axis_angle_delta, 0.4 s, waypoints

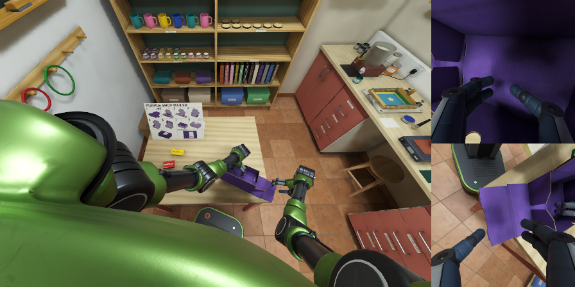R 448 -260 860, -14 51 -85, 16 86 49, 60, tips 0 -39 145, 12 37 146, -12 38 147. L 464 0 826, -19 -40 -90, -1 91 -41, 27, tips 0 20 144, 12 -24 147, -12 -24 147. Base. Camera 91 24 1812, 47 19 -86, 38 -93 0

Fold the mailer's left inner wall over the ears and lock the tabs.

right position: 0.6 -0.5 -3.1; rotation: 0.97 -0.07 -0.25 9.8; gripper: 6.0; thumb: 0.0 0.0 0.0; index: 0.0 0.0 0.0; middle: 0.0 0.0 0.0
left position: -0.3 0.0 -1.0; rotation: -0.92 0.30 -0.25 0.6; gripper: 5.5; thumb: 0.0 2.8 0.4; index: 0.0 0.1 0.0; middle: 0.0 0.0 0.0
base: 0.0 0.0 0.0
